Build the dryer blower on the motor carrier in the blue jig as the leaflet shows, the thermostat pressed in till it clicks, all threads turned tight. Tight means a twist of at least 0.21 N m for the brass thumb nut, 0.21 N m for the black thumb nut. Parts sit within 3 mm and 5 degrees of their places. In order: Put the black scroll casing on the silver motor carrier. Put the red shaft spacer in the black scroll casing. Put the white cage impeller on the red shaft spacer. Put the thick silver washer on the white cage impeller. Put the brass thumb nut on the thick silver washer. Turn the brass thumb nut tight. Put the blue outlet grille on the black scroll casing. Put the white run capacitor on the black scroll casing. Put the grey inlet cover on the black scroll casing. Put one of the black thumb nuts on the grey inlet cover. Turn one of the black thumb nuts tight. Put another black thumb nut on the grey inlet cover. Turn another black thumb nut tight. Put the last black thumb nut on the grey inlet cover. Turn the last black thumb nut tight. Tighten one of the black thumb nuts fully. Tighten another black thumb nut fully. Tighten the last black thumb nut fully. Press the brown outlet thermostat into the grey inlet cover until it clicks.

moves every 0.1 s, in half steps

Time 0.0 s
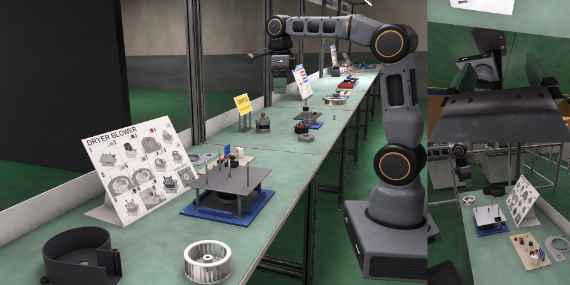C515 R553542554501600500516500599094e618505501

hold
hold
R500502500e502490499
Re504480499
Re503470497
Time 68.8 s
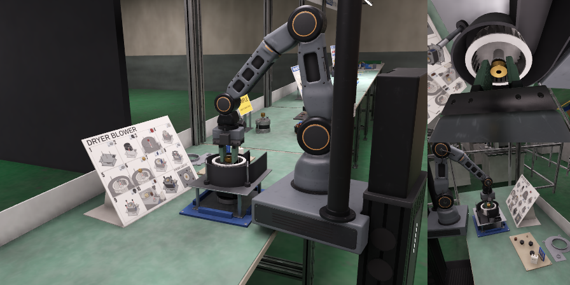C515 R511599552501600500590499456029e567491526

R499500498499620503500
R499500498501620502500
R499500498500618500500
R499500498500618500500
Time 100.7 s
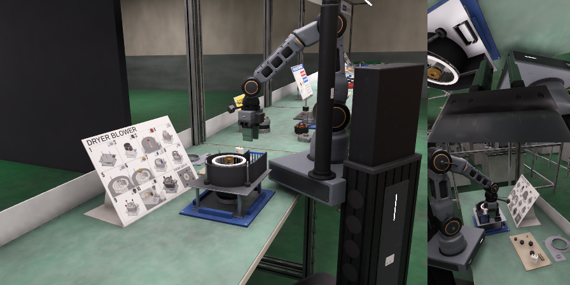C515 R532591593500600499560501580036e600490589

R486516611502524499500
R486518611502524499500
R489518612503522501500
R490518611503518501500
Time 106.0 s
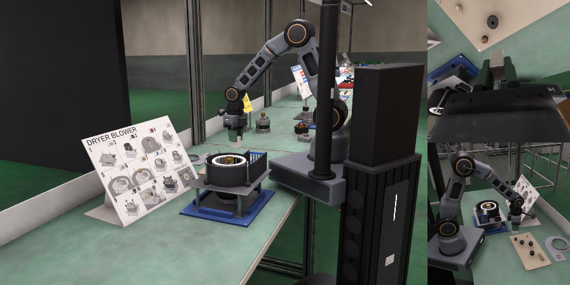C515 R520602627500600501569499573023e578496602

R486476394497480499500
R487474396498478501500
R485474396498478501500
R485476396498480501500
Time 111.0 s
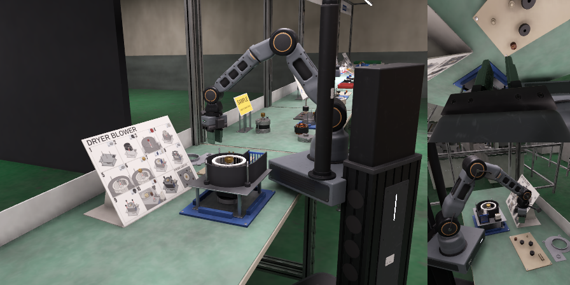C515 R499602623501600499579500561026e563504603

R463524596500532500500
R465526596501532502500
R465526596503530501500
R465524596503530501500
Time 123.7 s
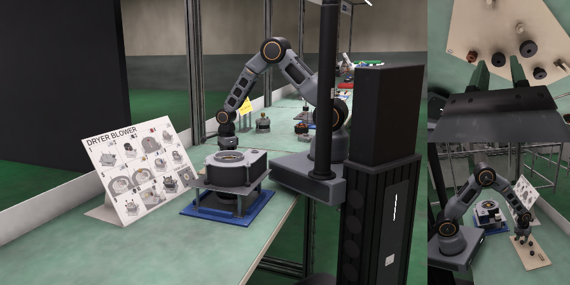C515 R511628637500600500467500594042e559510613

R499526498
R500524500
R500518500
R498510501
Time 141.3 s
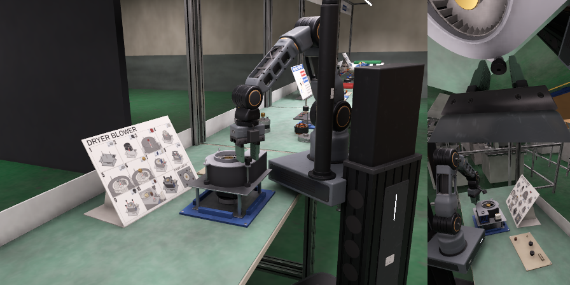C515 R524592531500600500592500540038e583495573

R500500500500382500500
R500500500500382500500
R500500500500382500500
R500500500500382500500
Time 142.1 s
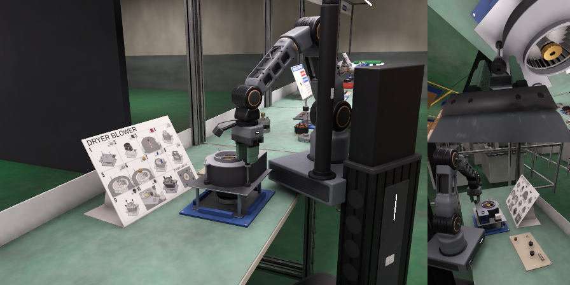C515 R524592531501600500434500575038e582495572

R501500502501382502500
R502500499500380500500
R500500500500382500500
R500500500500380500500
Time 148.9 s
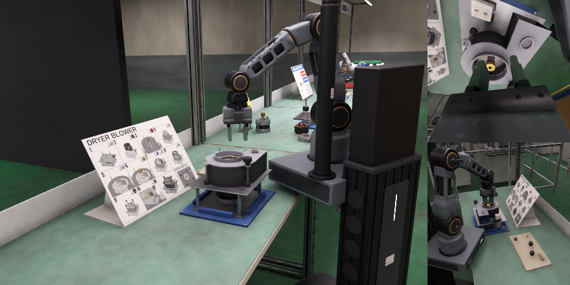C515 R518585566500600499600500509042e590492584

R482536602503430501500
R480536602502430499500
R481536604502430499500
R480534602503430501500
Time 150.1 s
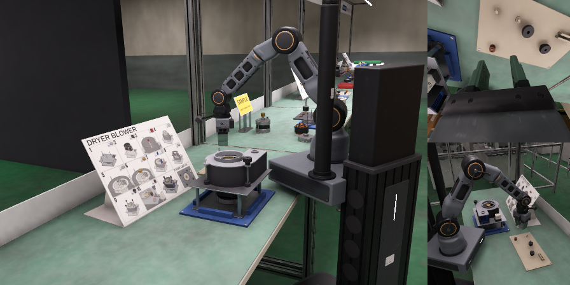C515 R506607632501600499491501600042e568502605

R481544598503434501500
R485558581503446501500
R489572558502460499500
R494568533500478500500
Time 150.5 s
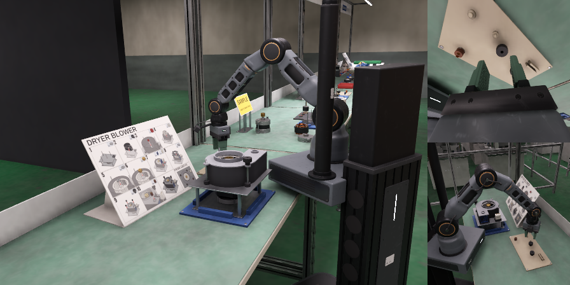C515 R504618647501600500458501591042e559511615

R497554514500490500500
R500534504
R500518500
hold
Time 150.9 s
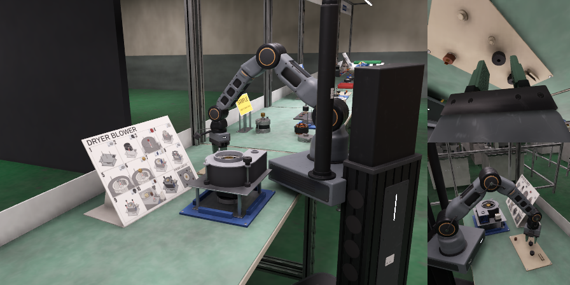C515 R503626648501600499454501589042e555516618

hold
hold
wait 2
R500510500
R500522500
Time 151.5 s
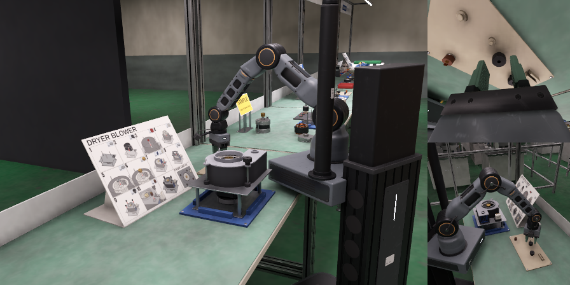C515 R503627648501600500454501589042e555516618

R500528500
R500528500501502502500
R500520500
R501510502500500500500
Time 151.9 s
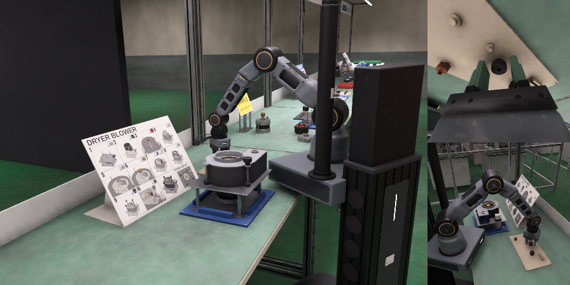C515 R503632648500600500455500589042e553519620

hold
R500500500
R500500500500500500460
R500500500500500500460
R500500500500500500460
hold
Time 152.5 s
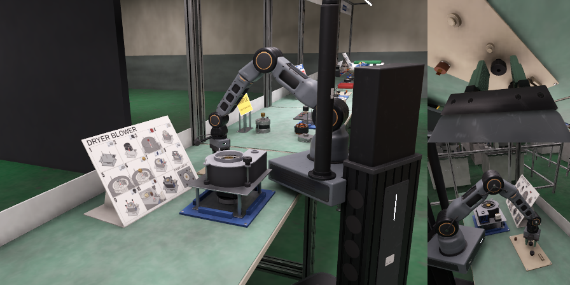C515 R503633649500600500455500589039e553519620

R500500500500500500461
hold
hold
hold
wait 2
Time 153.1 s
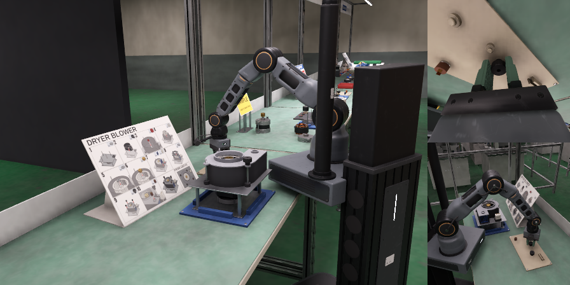C515 R503633648500600500455500589026e553519620

R500488500
R502472499
R502450493500496500500
R500432485500488500500
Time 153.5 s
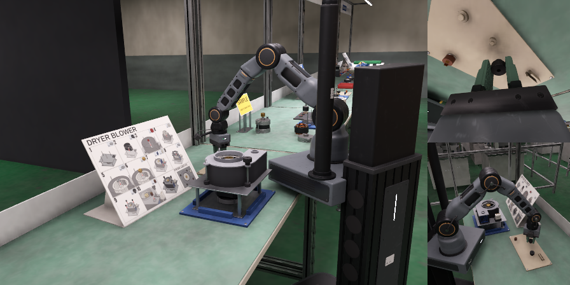C515 R504625648500600500453500588026e555516618

R499422466500468500500
R500424446500448500500
R501436426500434500500
R500448414499422498500
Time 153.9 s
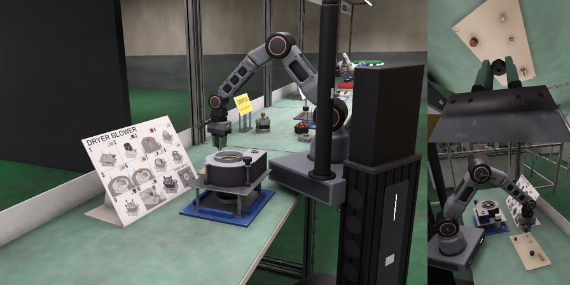C515 R504609635500600500422500562026e563506609

R499454410499416498500
R498454408500416500500
R500454408500416500500
R500456408500416500500
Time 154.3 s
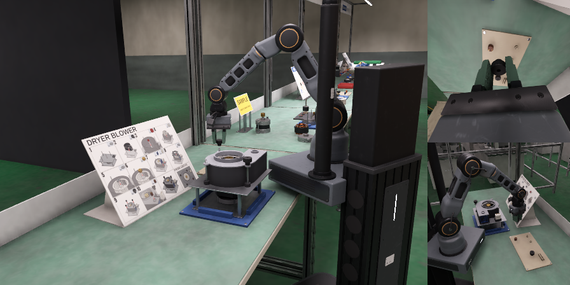C515 R503599615500600501400500503026e569500599

R499456410499416498500
R499456410499416498500
R499454410500414500500
R499456410498416501500
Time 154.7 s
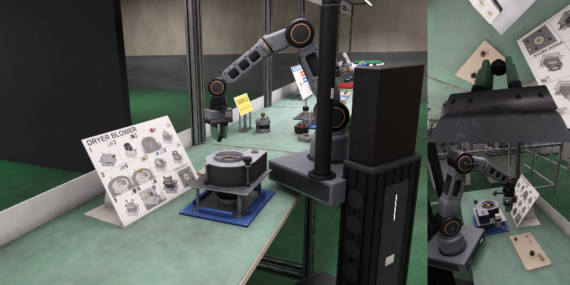C515 R503590595500600501418501443026e575496591

R500456408497416499500
R499458410499418498500
R498464413500418500500
R499476421500426500500
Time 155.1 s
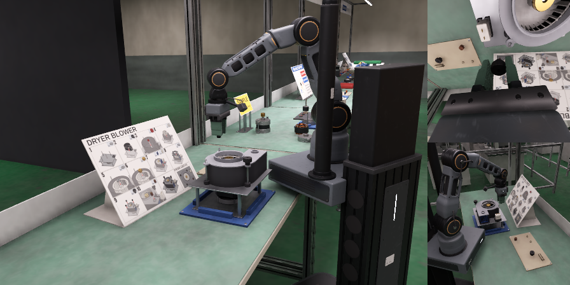C515 R503581576500600501466501406026e579495586

R499502449500452500500
R499524477497478499500
R500526494
R499514498
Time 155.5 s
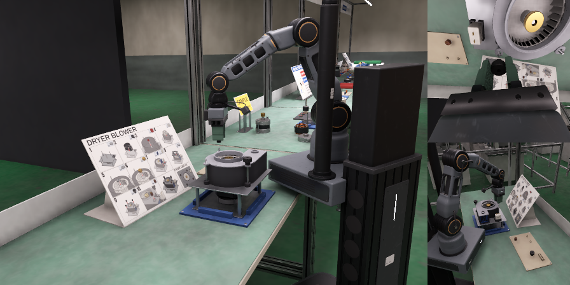C515 R503585571501600500482500402026e577495584

hold
hold
hold
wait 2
R501510502
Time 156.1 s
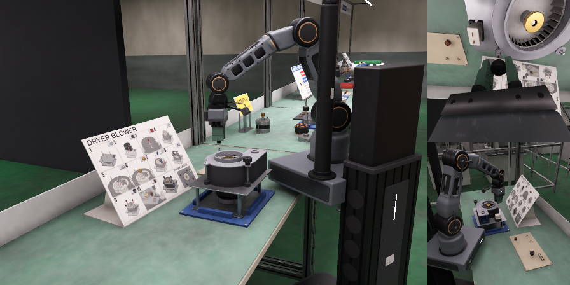C515 R503585571501600500482500402026e577496584

R501518502
R501520502
R500518500
R500518500501500502500
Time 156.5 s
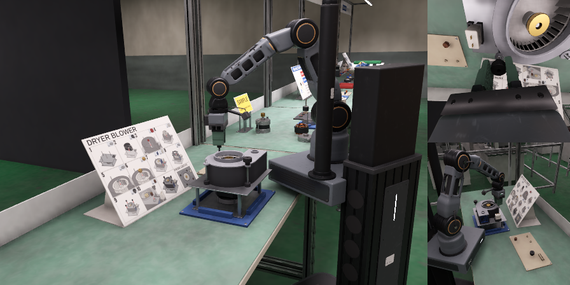C515 R503590571501600500482500402026e575496584

R500516500
R500512500
R500510500
hold
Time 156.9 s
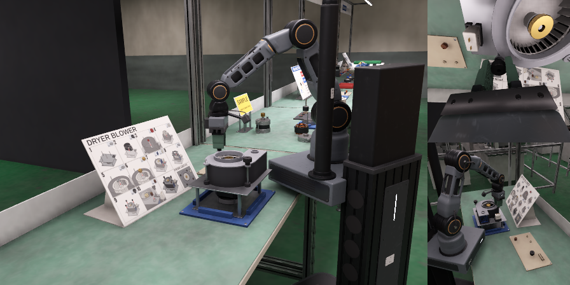C515 R503592571500600500482500402026e574497583

hold
R500502500500548500500
R500502500500598500500
R500502500500616500500
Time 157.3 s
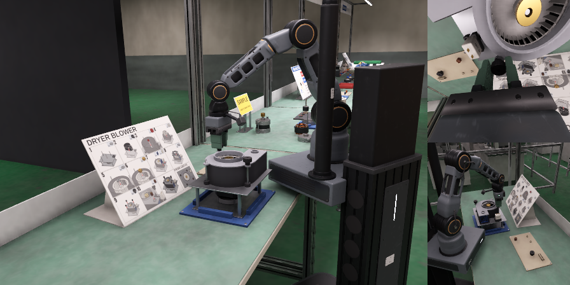C515 R503592571500600501449501414026e574497583

R499502503500616500500
R499502503500618500500
R501502502500618500500
R501502502500618500500
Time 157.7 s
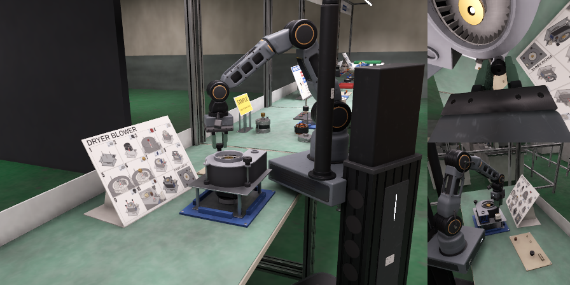C515 R503592571501600501400501495026e574497583

R501502502500618500500
R501502502500618500500
R501502502500618500500
R501502502501618502500
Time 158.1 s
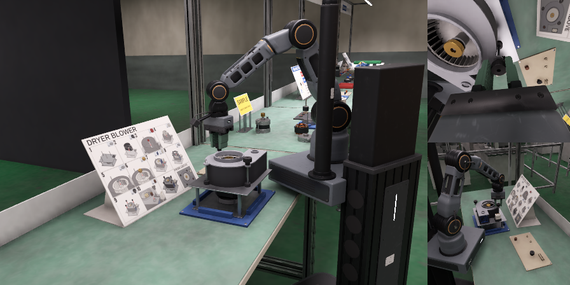C515 R503592571501600501424500566026e574497583

R501502502501618502500
R501502502500618500500
R501502502500618500500
R501502502501618502500
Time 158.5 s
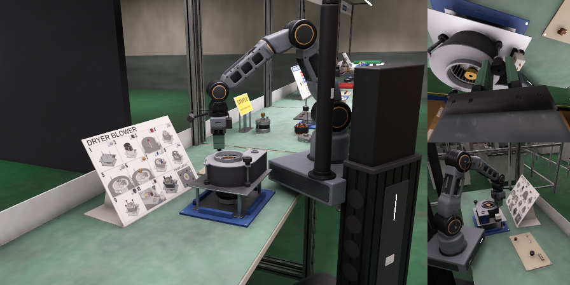C515 R503592571501600501502499600026e574497583

R501502502501618502500
R501502502500620500500
R501502502500618500500
R501502502501618502500
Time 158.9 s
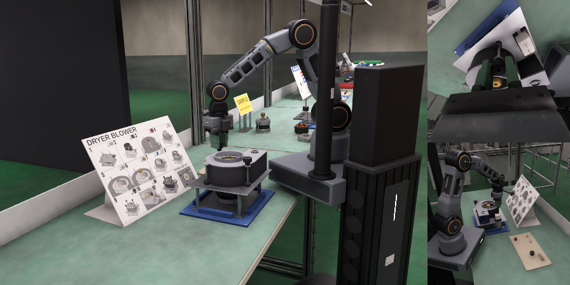C515 R503592571501600501585499553026e574497583

R500502500500618500500
R500502500500618500500
R500502500501620502500
R500502500501618502500
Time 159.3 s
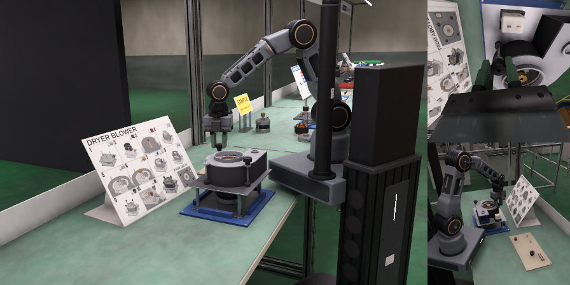C515 R503592571501600501595499469026e574497583

R500502500501618502500
R500502500501618502500
R500502500501612502500
R500502500501572502500
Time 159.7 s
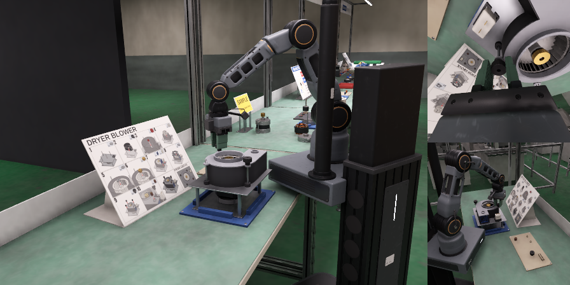C515 R503592571501600500543500410026e574497583

R500502500501526502500
hold
hold
R500502500500500500512
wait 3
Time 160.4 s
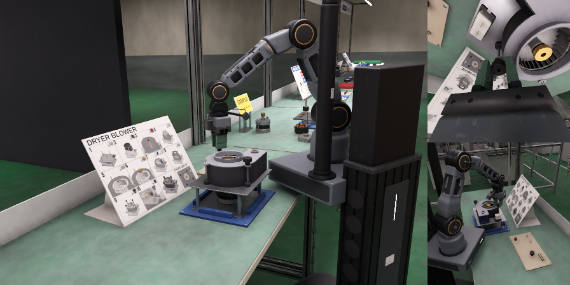C515 R503592571501600500539500408029e574497583

hold
hold
R501498502501474502500
R501496502501426502500
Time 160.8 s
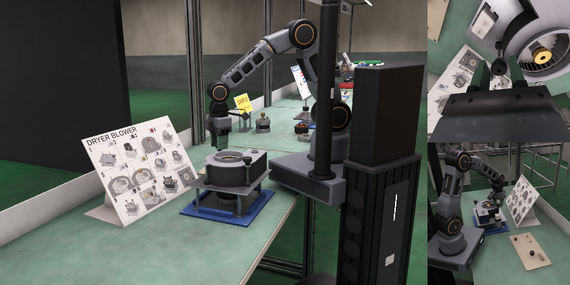C515 R503592571500600501552501415038e574497583

R500494500500394500500
R500496500502384499500
R500500500502382499500
R500500500500380500500
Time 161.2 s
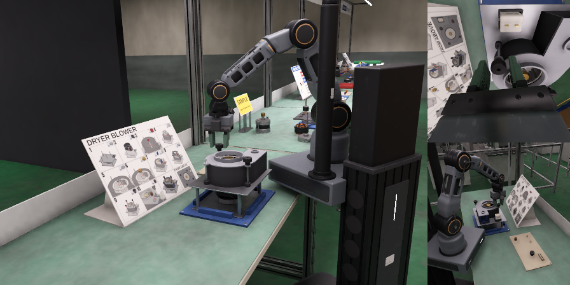C515 R503592571500600501599500485038e574497583

R500500500499380498500
R500500500500380500500
R500500500500380500500
R500500500500384500500
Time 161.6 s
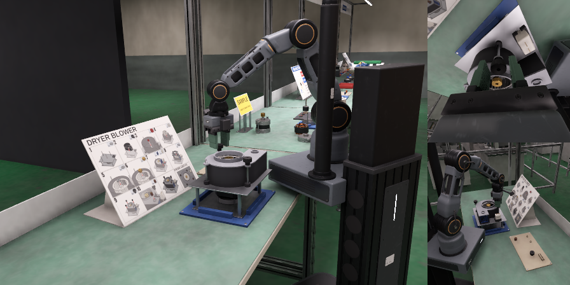C515 R503592571500600500574500568038e574497583

R500500500502384499500
R500500500502382499500
R500500500500380500500
R501500502500382500500
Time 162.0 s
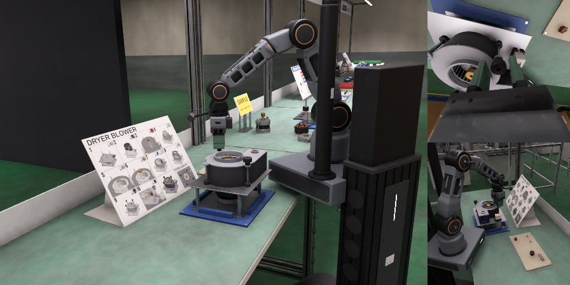C515 R503592571500600500494500600038e574497583

R501500502500382500500
R500500500500380500500
R500500500502382499500
R500500500502380499500
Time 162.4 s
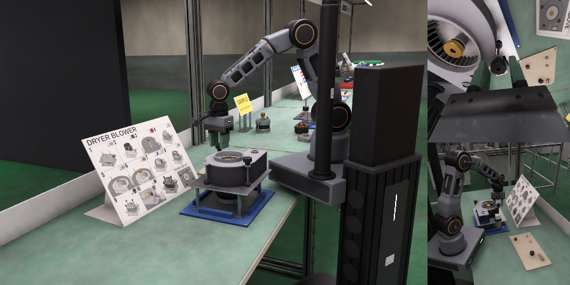C515 R503592571500600501419500559038e574497583

R500500500500380500500
R500500500500382500500
R500498500500382500500
R500498500500380500500
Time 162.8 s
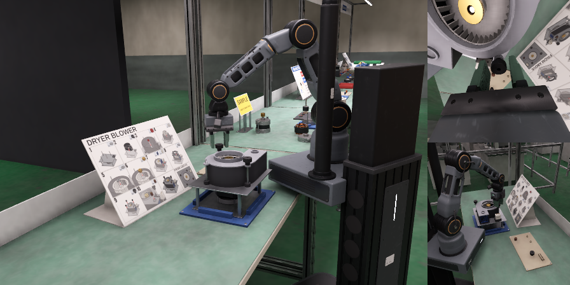C515 R503592571500600500403501474038e574497583

R500500500500382500500
R500500500500380500500
R500500500500382500500
R500500500500384500500
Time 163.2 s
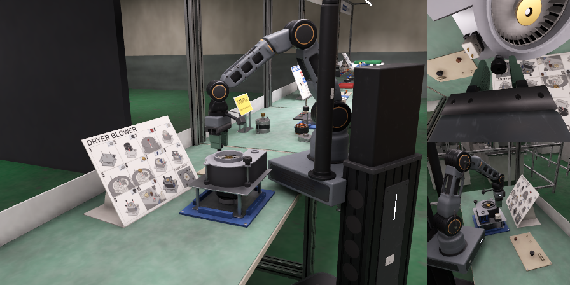C515 R503592571501600500460501408038e574497583

R500500500500406500462
R500500500501454502500
hold
hold
